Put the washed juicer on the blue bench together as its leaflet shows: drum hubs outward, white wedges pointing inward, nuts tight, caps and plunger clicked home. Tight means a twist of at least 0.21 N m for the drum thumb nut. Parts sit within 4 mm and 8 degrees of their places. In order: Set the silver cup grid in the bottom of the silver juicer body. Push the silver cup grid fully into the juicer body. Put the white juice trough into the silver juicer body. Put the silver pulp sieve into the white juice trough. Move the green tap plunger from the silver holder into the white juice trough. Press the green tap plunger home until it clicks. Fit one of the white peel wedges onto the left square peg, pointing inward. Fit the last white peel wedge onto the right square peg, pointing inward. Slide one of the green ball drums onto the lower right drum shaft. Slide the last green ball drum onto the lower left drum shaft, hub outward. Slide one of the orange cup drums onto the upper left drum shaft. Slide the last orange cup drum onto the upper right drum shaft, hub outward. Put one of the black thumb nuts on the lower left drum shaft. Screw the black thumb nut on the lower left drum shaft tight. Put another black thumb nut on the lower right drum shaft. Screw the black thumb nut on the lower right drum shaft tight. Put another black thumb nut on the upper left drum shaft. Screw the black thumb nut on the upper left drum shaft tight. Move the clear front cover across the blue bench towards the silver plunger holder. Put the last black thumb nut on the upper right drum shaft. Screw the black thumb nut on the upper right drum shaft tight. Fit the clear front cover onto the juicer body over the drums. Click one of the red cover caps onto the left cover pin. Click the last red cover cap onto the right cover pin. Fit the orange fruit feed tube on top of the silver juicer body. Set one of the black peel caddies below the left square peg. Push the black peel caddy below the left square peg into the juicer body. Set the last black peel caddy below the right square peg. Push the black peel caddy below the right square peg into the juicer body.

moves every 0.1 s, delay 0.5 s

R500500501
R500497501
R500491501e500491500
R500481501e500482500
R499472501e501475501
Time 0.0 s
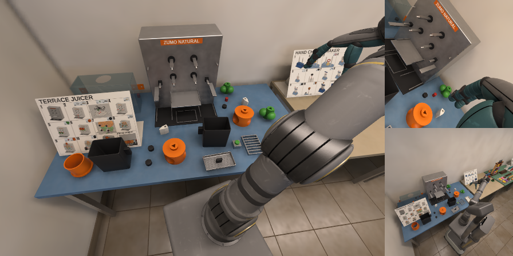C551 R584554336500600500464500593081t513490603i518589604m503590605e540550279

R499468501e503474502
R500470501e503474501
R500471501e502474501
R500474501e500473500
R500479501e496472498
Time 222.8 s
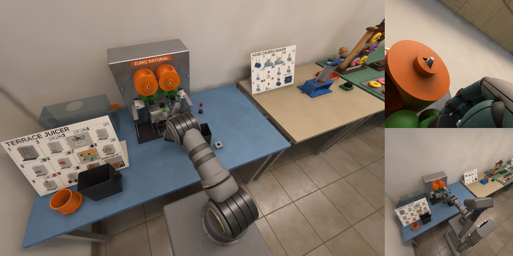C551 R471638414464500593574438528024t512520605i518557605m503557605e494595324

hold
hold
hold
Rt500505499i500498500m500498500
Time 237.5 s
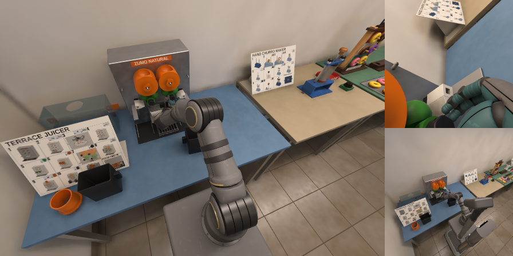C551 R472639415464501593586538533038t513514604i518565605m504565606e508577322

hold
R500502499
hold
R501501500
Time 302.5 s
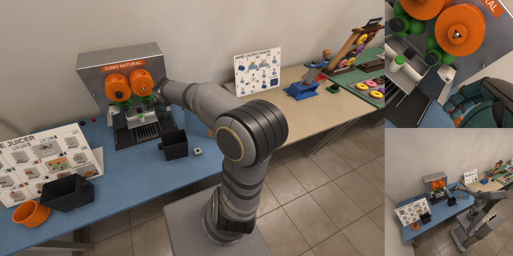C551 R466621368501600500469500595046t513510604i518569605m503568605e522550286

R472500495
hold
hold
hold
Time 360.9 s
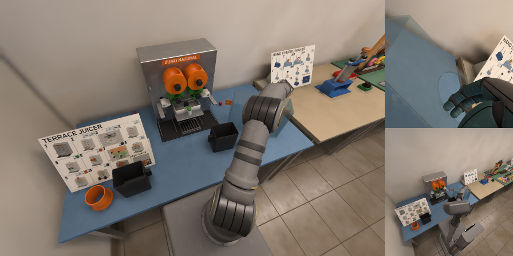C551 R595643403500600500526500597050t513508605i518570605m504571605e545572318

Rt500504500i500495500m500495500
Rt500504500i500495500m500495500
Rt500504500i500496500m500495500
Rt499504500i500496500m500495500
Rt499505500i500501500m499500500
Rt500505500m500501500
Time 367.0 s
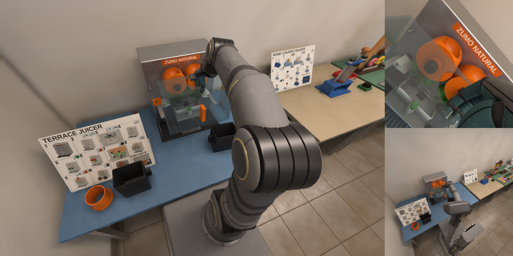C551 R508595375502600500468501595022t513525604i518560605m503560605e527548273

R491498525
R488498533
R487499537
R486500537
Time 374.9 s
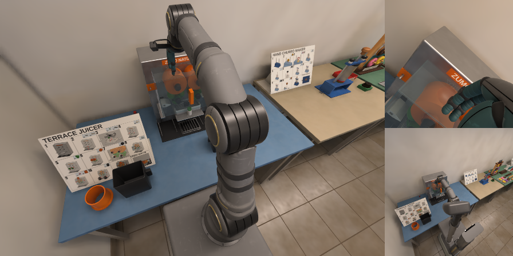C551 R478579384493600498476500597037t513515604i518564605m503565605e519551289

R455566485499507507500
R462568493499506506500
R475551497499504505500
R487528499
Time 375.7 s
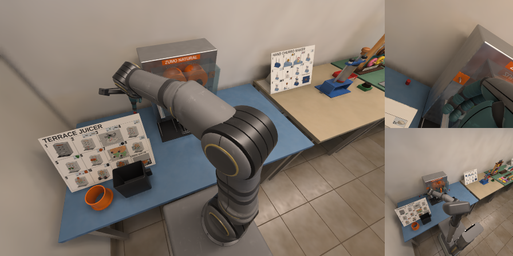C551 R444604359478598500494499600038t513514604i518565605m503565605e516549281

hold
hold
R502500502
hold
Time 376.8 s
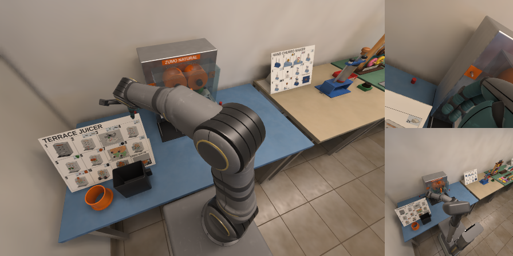C551 R441611359475597499496500600038t513514604i518565605m503565605e514550283

B545500499
B554500499
B560500499
B564500499
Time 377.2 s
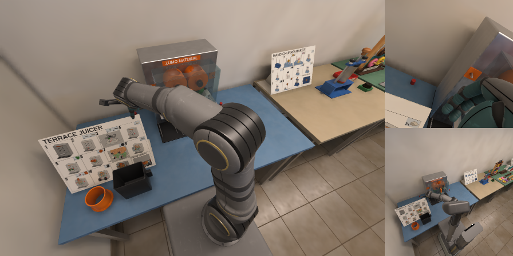C551 R440611359475597500496499600038t513514604i518565605m503565605e514550283

B565500499
B563500499
B559500499
B553500500
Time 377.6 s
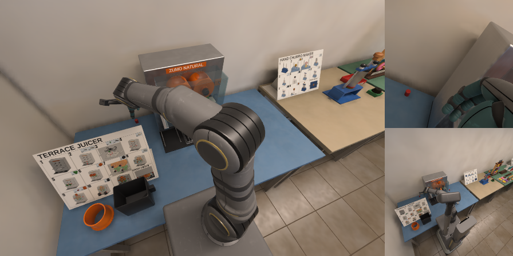C551 R441611359475597500496499600038t513514604i518565605m503565605e515550280

B545500500
B535500499
B523500499
B511500500
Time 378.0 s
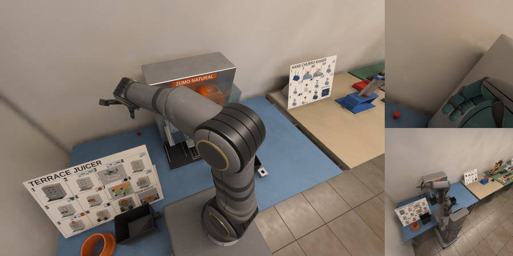C551 R441612359475597499496500600038t513514604i518565605m503565605e515550280

hold
hold
hold
hold
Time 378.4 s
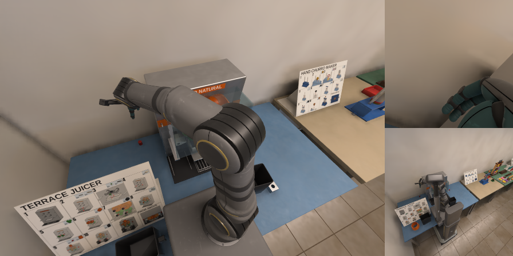C551 R441612359475597499496500600038t513514604i518565605m503565605e515550281

R493522504500501501500
R485544507500503502500
R480562511499503503500
R480568514500503503500
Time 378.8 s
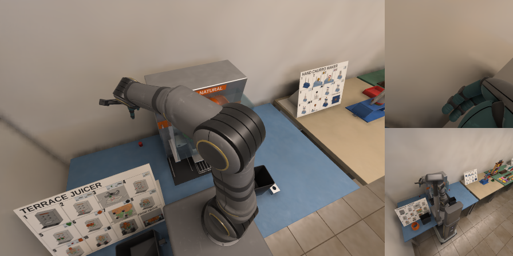C551 R441611359475597499496500600038t513514604i518565605m503565605e514550283

R482569516500503503500
R484570518500503503500
R486570519
R488570520
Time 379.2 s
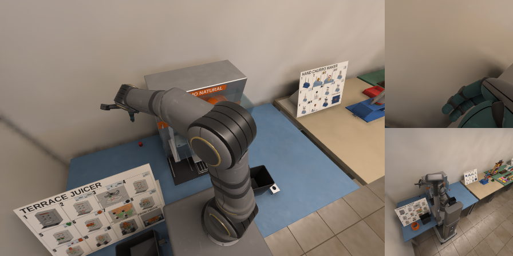C551 R438620360474597500498500600038t513514604i518565605m503565605e512551285

R489570520
R490570520
R490570518
R490565515
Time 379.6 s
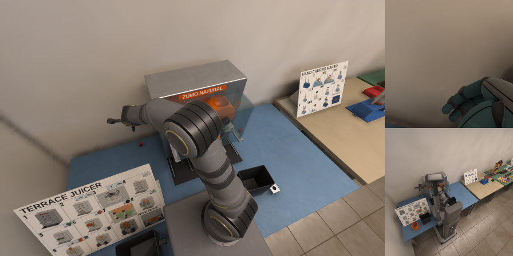C551 R432642365472596500501500600038t513514604i518565605m503565605e500558293

R492546510
hold
R499508503
hold
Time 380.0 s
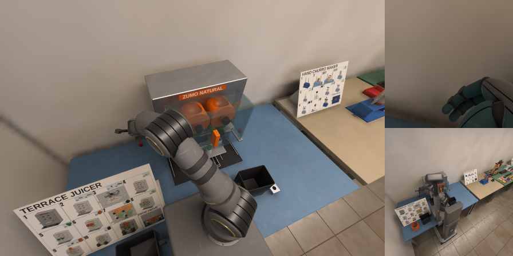C551 R428666372471596500502501600038t513514604i518565605m503565605e487570300

hold
hold
R497511501
R494523502
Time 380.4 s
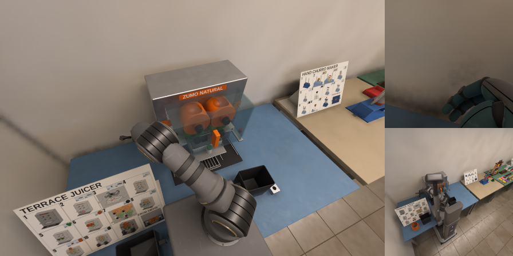C551 R425680375471596500502500600038t513514604i518565605m503565605e478583303

R492530502
R492530502
R493524501
R495518500
R497511500
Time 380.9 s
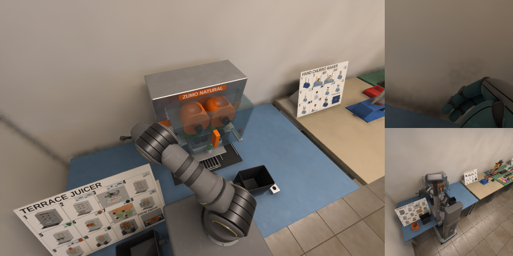C551 R425681375471596501502500600038t513514604i518565605m503565605e477584303

hold
hold
hold
hold
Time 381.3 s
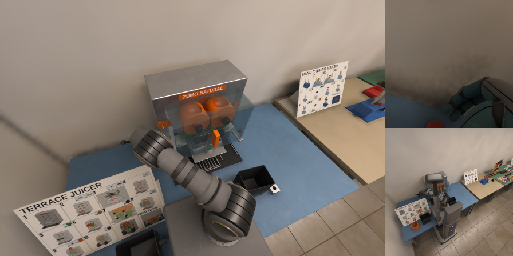C551 R422691375471596500502500600038t513514604i518565605m503565605e474593304

Rt500505500i500496500m500495500
hold
Ri500496500m500495500
Rt500504500i500496500m500495500
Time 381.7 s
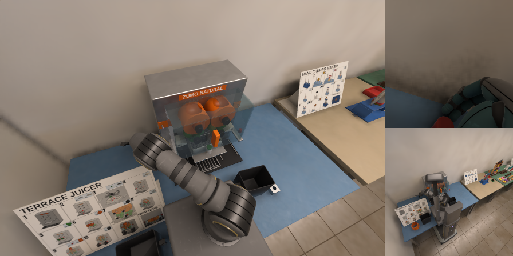C551 R421693375471596501502500600038t513514604i518565605m503565605e473596304

Ri500496500m500495500
Rt500503500i500496500m500495500
Rt500504500i500496500m500495500
Ri500496500m500495500
Rt500504500i500496500m500495500
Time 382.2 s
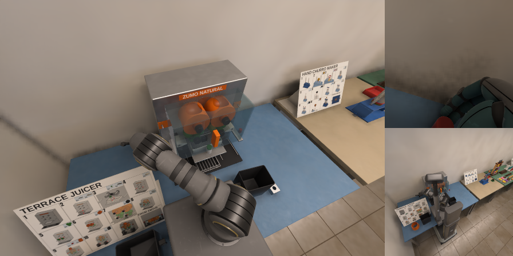C551 R421694375471596501502500600029t513519604i517560605m503560605e473596303

Rt499499500i500496500m500501500
Ri500496500m500501500
Rt500504499i500499500m500498499
Rt501510498i500498499m500496499
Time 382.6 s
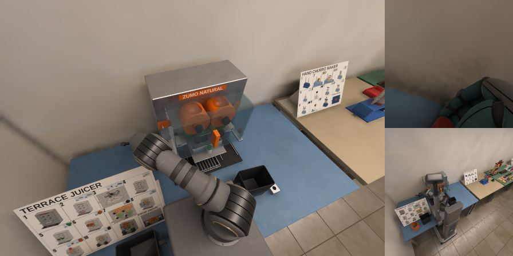C551 R421694375471596501502500600019t513522604i517555605m503553605e473596303

Rt501507498i500500499
R501494500t501505499
R501485500t500504499i500498499
R501481500t500505499i500496499
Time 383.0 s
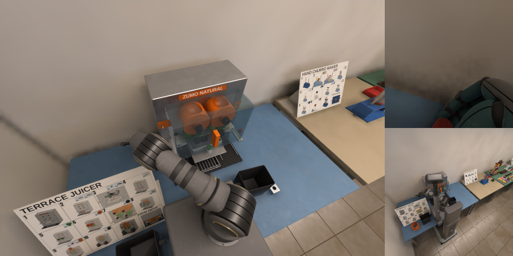C551 R421693375471596501502500600019t512521605i518552605m503553605e473596303

R501485501
hold
hold
Ri500498500
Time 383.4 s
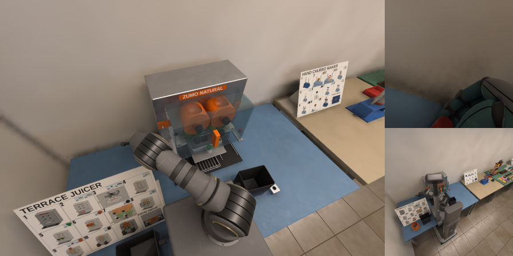C551 R421693375471596501502500600016t514524604i518553605m503552605e473596303

hold
R500496499
R500477493e508480497
R500455486e515462493
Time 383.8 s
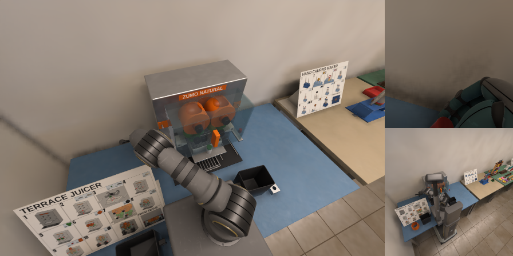C551 R421688375471596501502500600016t514524604i518552605m503552605e474592304

R503436481e524448488
R507429479t499506499i499496499m500496499e531444486
R512431480502496496500t499507499
R515436484504490491500m501496498
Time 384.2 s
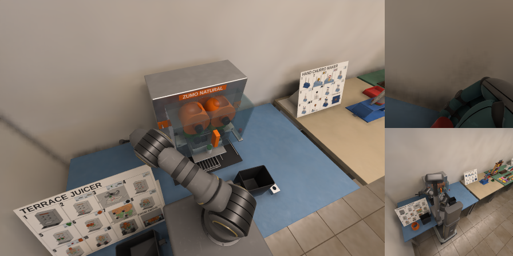C551 R421688375471596501502500600016t514524604i518553605m503552605e474592304

R515446488507484484500t500508498
R514455491509479480500
R512463493510476477500
R512468495510475475500
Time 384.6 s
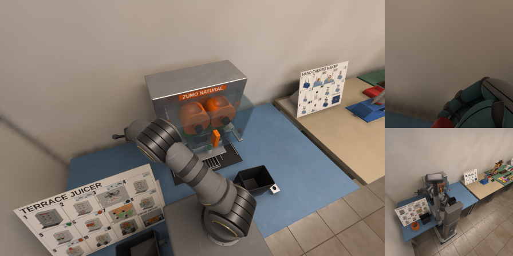C551 R422668369471596501502499600016t513524604i518552605m503552606e480578300

R511472496511476474500t500505499i500498499m500496499
R511474497511476474500
R510476497511476474500
R511478498510476474500
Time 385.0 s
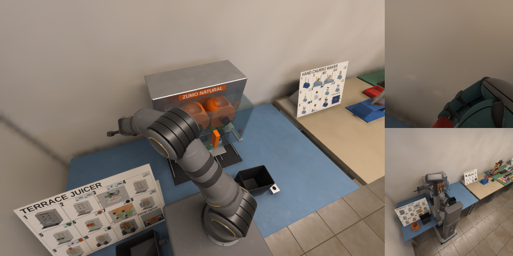C551 R427651366487599505483492598015t513524604i517552605m504552605e490565296

R511480498510476474500
R511481499510476474500
R512482499510477473500
R512483500510477473500
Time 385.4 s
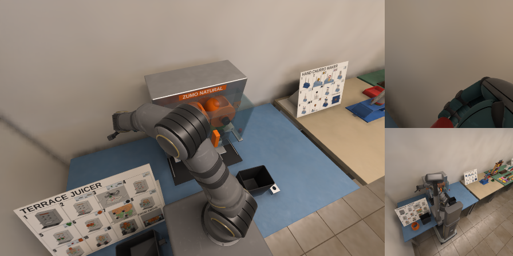C551 R431642364512598518454490588016t513524605i517553605m504552606e495561294

R512485500509478472500
R512486500509478472500
R512487500509478472500
R513488501509478471500
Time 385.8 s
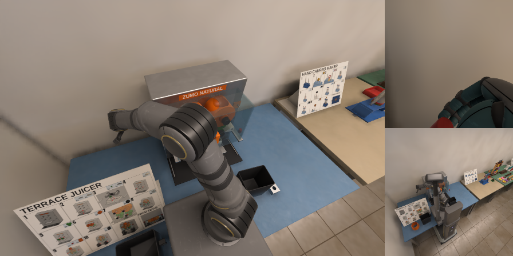C551 R435635364533588535430498571016t513524605i517552605m504552606e498558292

R513489502509478471500
R513491502508480472500
R509494502506486480500
hold
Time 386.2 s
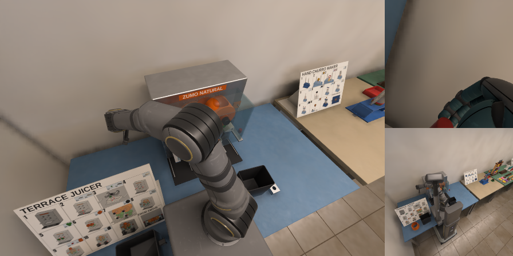C551 R440630365546570554416516551016t513524605i517552605m504552606e501556290

hold
R501499501500499499500
hold
hold
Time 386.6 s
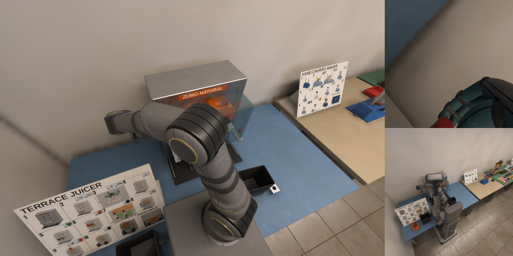C551 R444625366550548572414539533016t513524605i517552605m504552606e502555289

hold
B496500500
B486500500
B471500499
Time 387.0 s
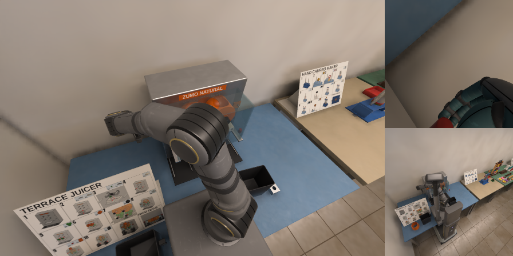C551 R444625366549544575415544530016t513524605i517552605m504552606e503555288

B457500498
B448500498
B444500499
B444500499
B450500499
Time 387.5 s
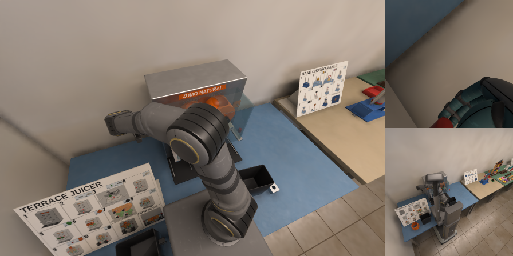C551 R444625366549544575415544530016t513524605i517552605m504552606e503555287

R501500501 B460500499
B473500499
hold
hold
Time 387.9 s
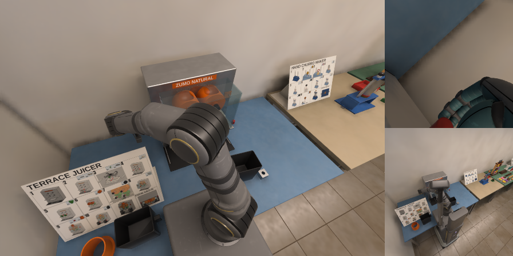C551 R444625366549544575415544530016t513524605i517552605m504552606e503555288

hold
hold
hold
hold
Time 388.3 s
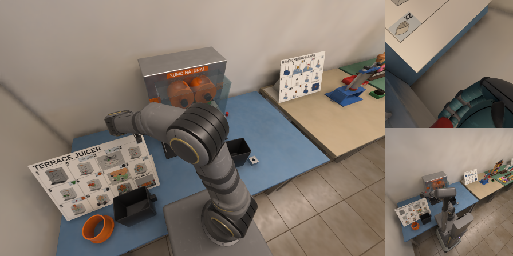C551 R444624366549544575415544530016t513524605i517552605m504552606e502555289

hold
R505497502502493490500
R509495503505486481500
R512494504507481473500
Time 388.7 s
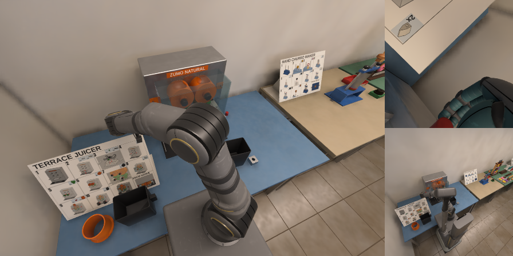C551 R444625366549544575415544530016t513524605i517552605m504552606e503555288

R514494504507480470500
R514495505507480469500
R514497506507480469500
R514498507506480469500
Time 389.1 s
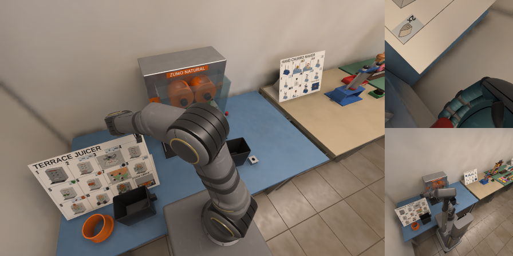C551 R445625366549542576416546529016t513524605i517552605m504552606e503555288

R514500508505480469500
R515501509505480468500
R515502510505480468500
R515503511504481468500
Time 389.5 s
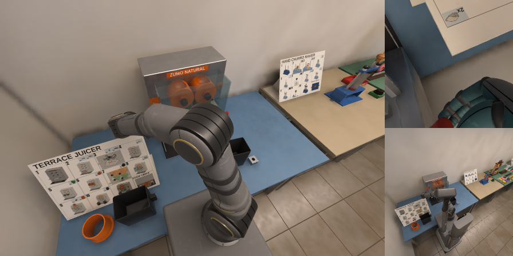C551 R448622368541521589429569516016t513524605i517552605m504552606e504554287

R514504513503482469500
R512506514503483471500
R510507514502484473500
R507506514502486477500
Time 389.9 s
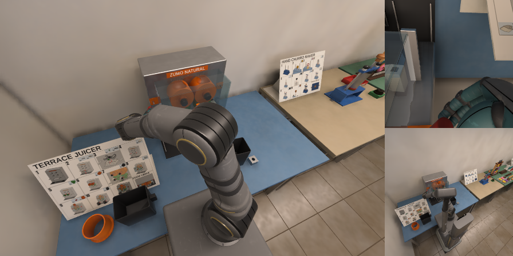C551 R452621370523503597455589508016t513524605i517552605m504552606e506553287

R504505513501488481500
R502503509501492488500
hold
R501500502
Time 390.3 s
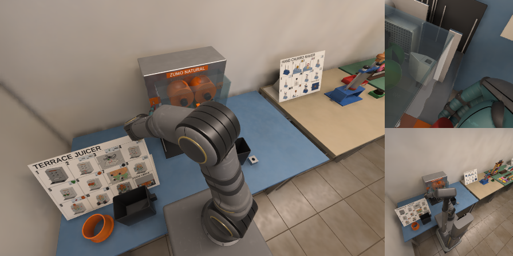C551 R456622374501495600488599506016t513524605i517552605m504552606e507553288

R501500501500500499500
hold
hold
hold
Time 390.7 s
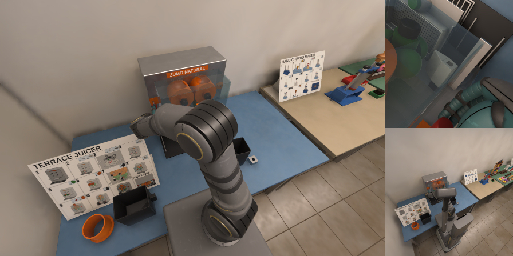C551 R457624378486494599510599507016t513524605i517552605m504552606e506554289

R500500503499500500500
R499500506
R499500507
R499499506
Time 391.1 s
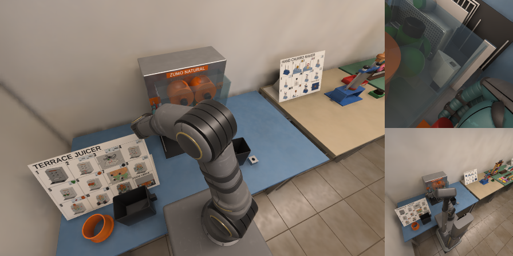C551 R457624379484494599512599508016t513524605i517552605m504552606e506554290

R499499505
R499500505
R499500506
R499500507
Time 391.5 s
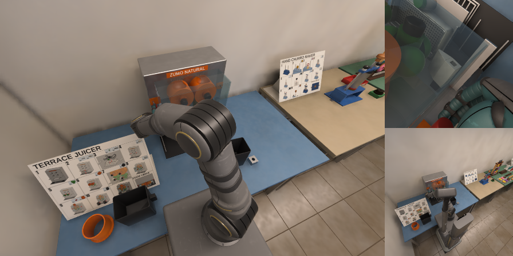C551 R456624379484495599512599507016t513524605i517552605m504552606e505554290

hold
hold
hold
hold
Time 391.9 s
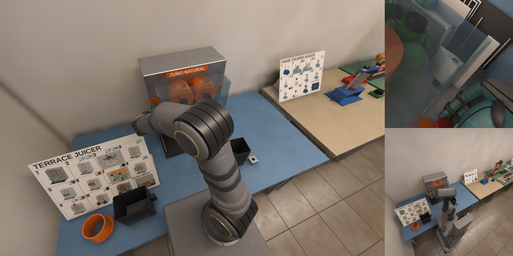C551 R456624381484495599512599507016t513524605i517552605m504552606e505555291

R499499504t501509498i500496499m500495498
R498499506t502511497i500495499m500494497
R498500508i500494499m500493497
R498500508t501511497
R498500507t500511497i500494498
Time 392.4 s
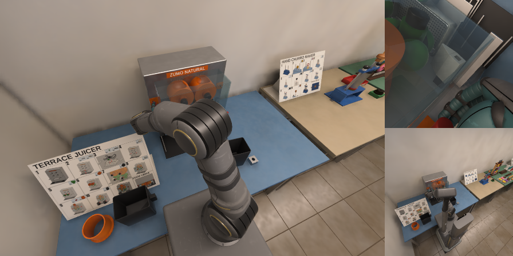C551 R455624382484495599512599507016t513524605i517552605m504552606e504555292

R498499507t499511497
R499500508t499512497i500494498
R498500508t499514496i499494498
R498500508t499515495i499493497m501493497
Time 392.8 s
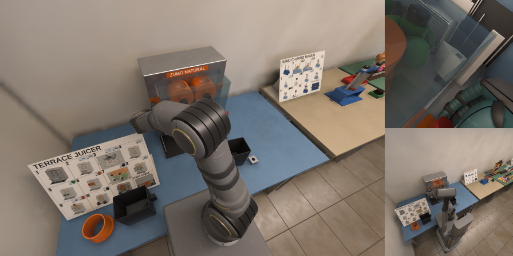C551 R455624384484495599512599507014t515525604i518552605m503551605e504556293

hold
Ri500493498
hold
hold
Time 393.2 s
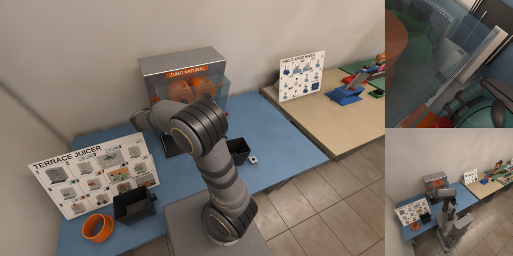C551 R454624386485495599512599507014t515525604i518551605m503551605e503557294

R500499504
R501499501
R502499499
R503500497
hold
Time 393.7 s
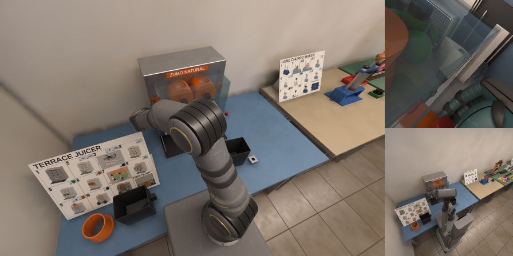C551 R454624386484495599512599507013t515525604i518550604m504550604e502557295

Rt499513496i499495498m500494498
Rt499515496i499494498m500493498
hold
hold
Rt500516495
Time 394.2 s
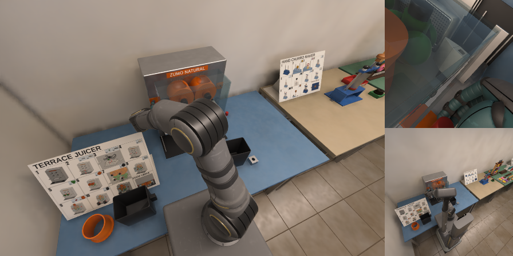C551 R454624385484495599512599507014t514525604i518551605m504551605e503557293

R501500500t500508498i500497499m500496499
R500500501t500500499i500499500m500499500
R500500502t500499500i500501500m500501500
Rt500499500i500502500m500502500
Rt500499500i500503500m500503500
Rt500498500i500503500m500503500
Rt499495500i500505500m500507500
Rt499497500i500505500
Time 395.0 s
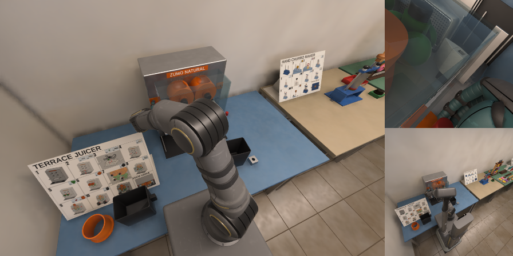C551 R454624385484495599512599507015t514523605i518551605m503551606e503556293

hold
Rm501501500
R502500498
R504500493
